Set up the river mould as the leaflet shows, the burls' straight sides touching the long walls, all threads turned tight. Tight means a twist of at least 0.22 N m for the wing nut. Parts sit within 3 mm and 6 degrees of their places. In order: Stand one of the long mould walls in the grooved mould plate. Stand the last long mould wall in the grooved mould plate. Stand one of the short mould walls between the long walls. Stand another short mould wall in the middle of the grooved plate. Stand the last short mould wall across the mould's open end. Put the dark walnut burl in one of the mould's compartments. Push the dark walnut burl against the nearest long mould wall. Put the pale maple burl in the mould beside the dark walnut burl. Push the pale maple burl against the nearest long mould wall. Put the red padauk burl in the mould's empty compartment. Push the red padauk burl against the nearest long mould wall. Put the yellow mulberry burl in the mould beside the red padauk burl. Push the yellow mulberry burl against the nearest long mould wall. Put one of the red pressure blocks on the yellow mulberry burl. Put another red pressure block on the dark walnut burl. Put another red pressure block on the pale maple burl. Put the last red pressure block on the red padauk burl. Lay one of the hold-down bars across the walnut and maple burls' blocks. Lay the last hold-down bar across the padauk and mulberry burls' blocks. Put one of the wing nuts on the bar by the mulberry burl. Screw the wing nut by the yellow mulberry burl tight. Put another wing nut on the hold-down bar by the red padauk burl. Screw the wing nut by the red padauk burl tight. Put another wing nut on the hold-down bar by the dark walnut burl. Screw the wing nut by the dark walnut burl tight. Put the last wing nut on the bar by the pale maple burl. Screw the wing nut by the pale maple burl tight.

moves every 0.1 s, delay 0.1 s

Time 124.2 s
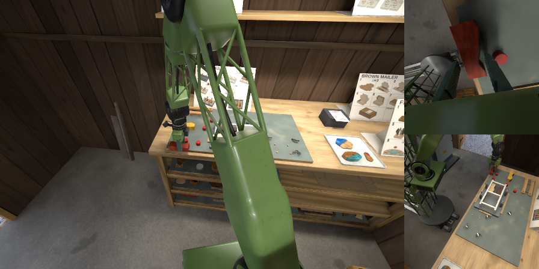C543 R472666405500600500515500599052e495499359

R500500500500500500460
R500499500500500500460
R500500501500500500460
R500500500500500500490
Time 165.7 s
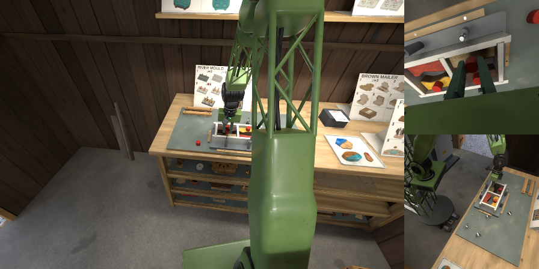C543 R533652419500600500401500513024e537490358

R500511500
R500510500
R500507500
R500504500
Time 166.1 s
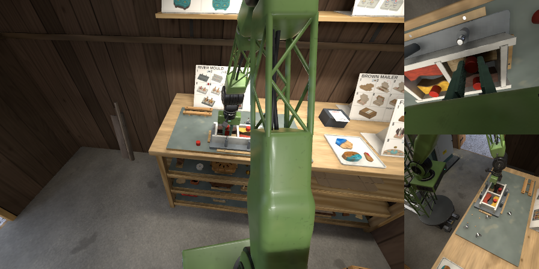C543 R533656419500600500401500513024e537493362

hold
hold
R500500500
hold
R500500500500500500513
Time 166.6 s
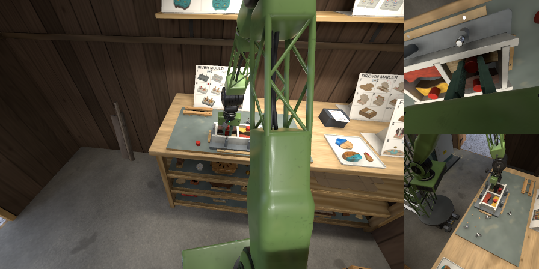C543 R533657419500600500401500513024e537493363

hold
hold
hold
R500498500
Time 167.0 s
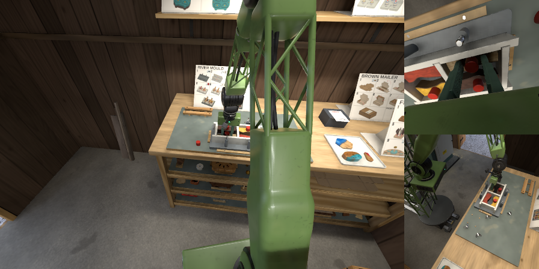C543 R533657419500600500401500513037e537493363

R499489500
R497479500500499500508
R486475498500494500500
R471477497499489500500
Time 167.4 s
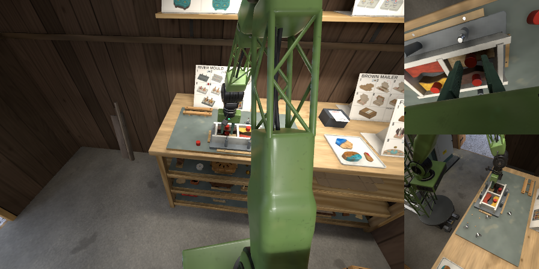C542 R532651419500600500401500511044e537491359

R455485495499483500500
R444496493500479500500
R439504492500477500500
R441510492500478500500
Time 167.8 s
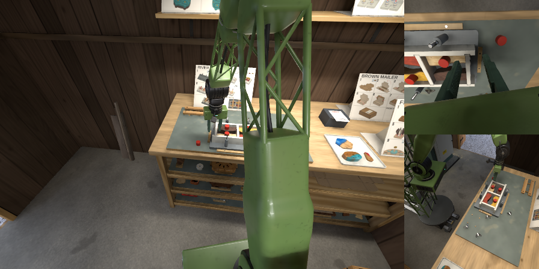C543 R512647417500600500401500484045e527488353

R453522494500482501500
R468531496500488501500
R485528499500494501500
R495518499
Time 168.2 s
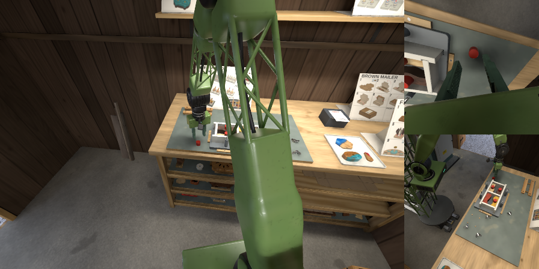C543 R494656414500600500408500462045e513493357

R500508499500500500500
hold
hold
hold
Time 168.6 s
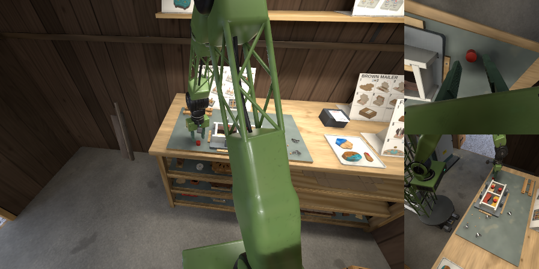C543 R494660414500600500408500461045e511495361

R500504501
R500510500
R500518500
R500521500
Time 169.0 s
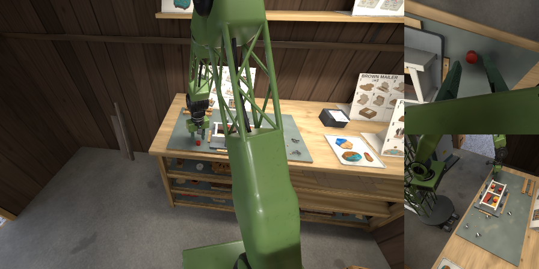C543 R494663414500600500408500461045e511497362

R500519501
R500513500
hold
R500502500500500500460
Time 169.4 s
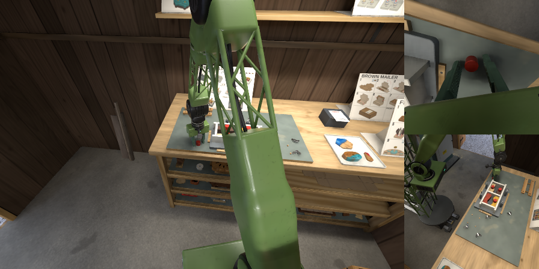C543 R494669414500600500408500461045e509501368

R500500500500500500460
R500500500500500500460
R500500500500500500467
R500500500
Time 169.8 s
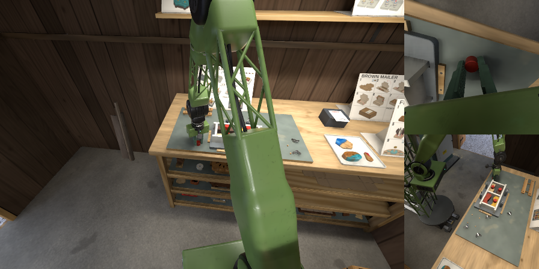C543 R494669414500600500408500461025e509501368

hold
hold
R500496500
R501489500
R504474500
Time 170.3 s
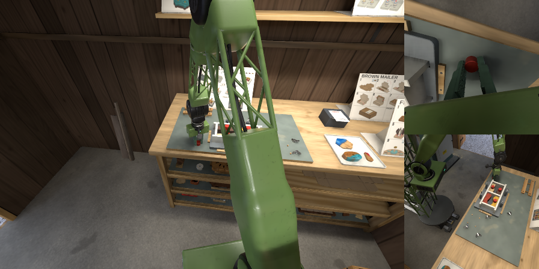C543 R494669414500600500408500461024e509501368

R509462500500502500500
R526456500500506500500
R543460501500509500500
R555473501500512500500
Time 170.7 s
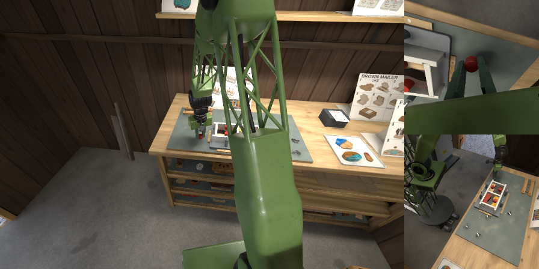C542 R499655415500600500406500465024e516492357

R559486501500513500500
R561496502499513500500
R563499501500513499500
R562500501500514499500
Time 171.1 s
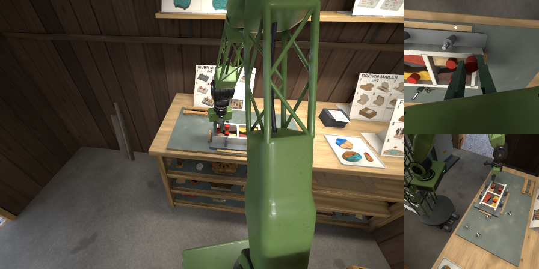C543 R524647415499600500401499483024e532487352

R561500501500513499500
R561501501500513499500
R557501501500512499500
R542500501500509500500
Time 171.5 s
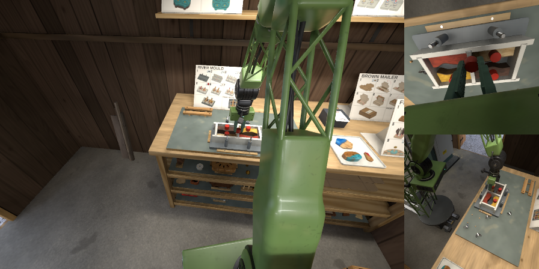C543 R550647415500600500400500503024e547487352

R526501501500506500500
R512507501500503499500
R504513500
R500510500
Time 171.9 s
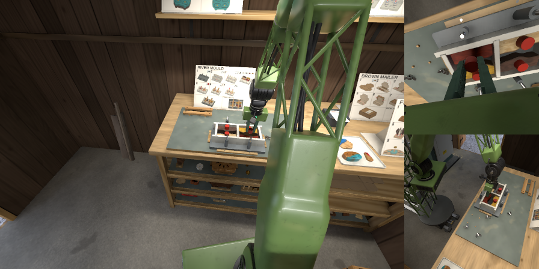C542 R563648416499600500401499513024e555488353

hold
R499500500
hold
hold
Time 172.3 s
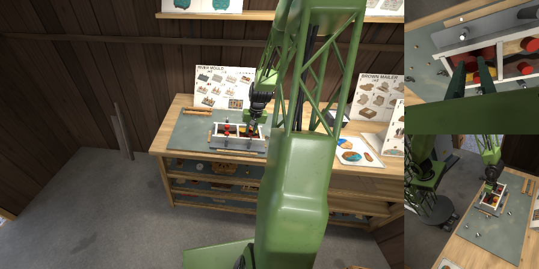C543 R563651416500600500401500513024e555489355

hold
R501504500
R501507501
R500509502
R500509501
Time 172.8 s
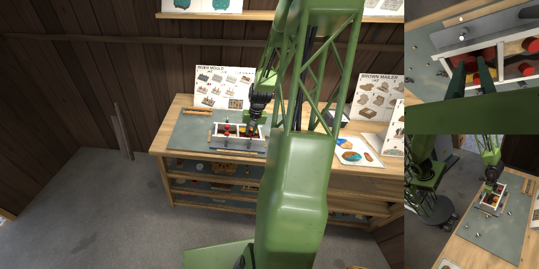C543 R564652416500600500401500513024e555490357

R500511500
R500511500
R500508500
R500505500
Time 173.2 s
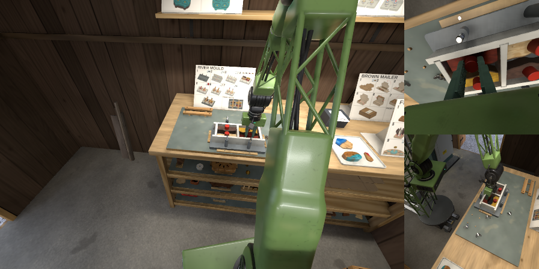C543 R563657416500600500401500513024e556492360

hold
hold
R500503500500500500514
hold
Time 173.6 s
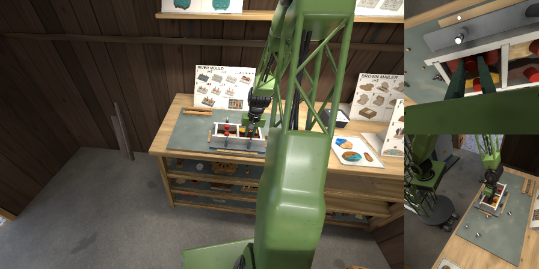C543 R563657416500600500401500513024e556493361

hold
hold
R500495500
R500489500
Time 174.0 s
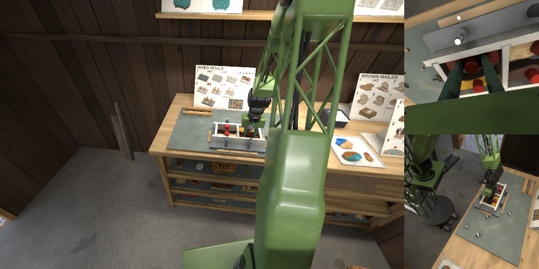C543 R563658416500600500401500513038e556493362

R497478503500498500509
R490467509500494500500
R479467519500487500500
R468480531500480500500
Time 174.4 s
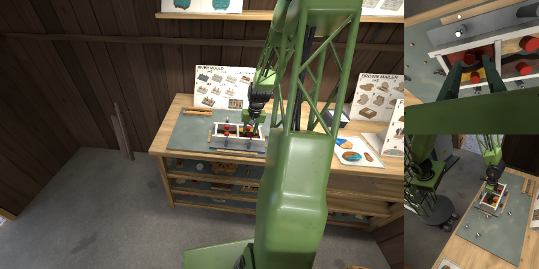C543 R562649418500600500400500509047e554489355

R461494540500475500500
R457499543500473500500
R456499543500473500500
R456501543500473500500
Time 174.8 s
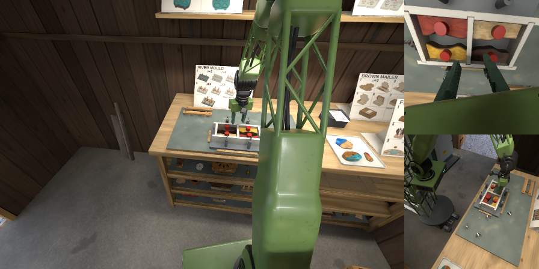C543 R546643433500600500403500475047e545491360

R456501542500473500500
R456500543501472501500
R456500543501472501500
R457501543500473500500
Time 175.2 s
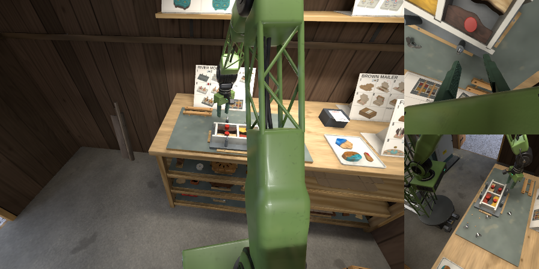C543 R527643452500600500422500438047e534499370

R456502543500473500500
R456502543501473501500
R457508542501473501500
R458519541501474500500
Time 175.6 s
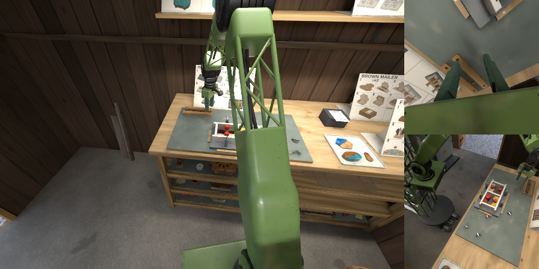C543 R508644470500600499453500412047e523509381

R464529536500478500500
R474534525500484500500
R485530514501491501500
R494519506501496501500
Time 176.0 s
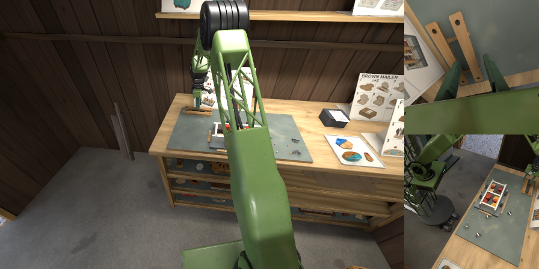C543 R493654485501600499484499401047e513524393

R500508501
R501503500
hold
hold
